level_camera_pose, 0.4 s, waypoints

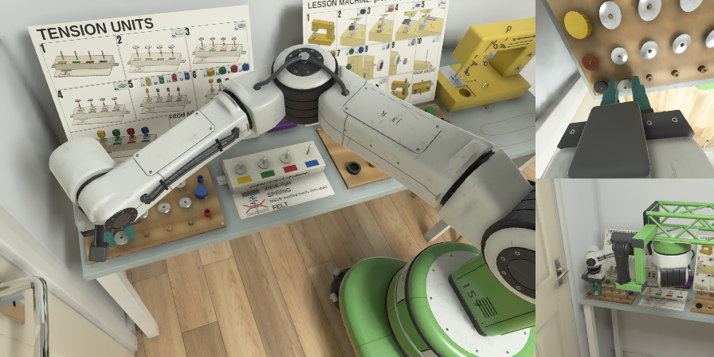R -205 677 290, 0 100 0, 94 0 35, 27. Base. Camera 704, 10 83 54, 99 -12 0
R449669322500600500594500535027 B500500500

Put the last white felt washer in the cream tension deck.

R457656328500600500594500535021
